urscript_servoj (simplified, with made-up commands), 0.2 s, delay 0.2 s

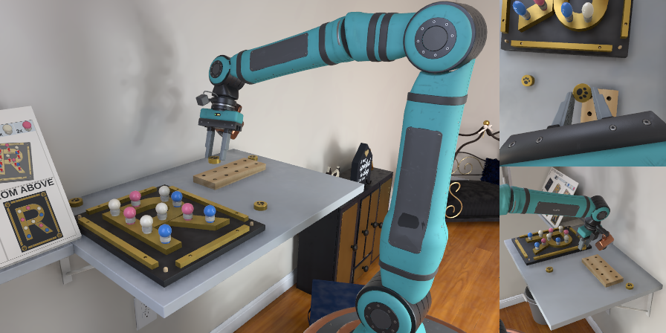R joints 8 -6 112 21 81 69, 563 12 98, -6 36 -93, 99 15 0, 33. Camera -68 849 437, 50 -80 -33, -85 -53 1
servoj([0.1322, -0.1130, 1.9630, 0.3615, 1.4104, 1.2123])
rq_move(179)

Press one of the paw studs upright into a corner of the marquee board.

servoj([-0.1093, -0.0074, 1.8571, 0.3847, 1.3736, 1.3120])
rq_move(202)
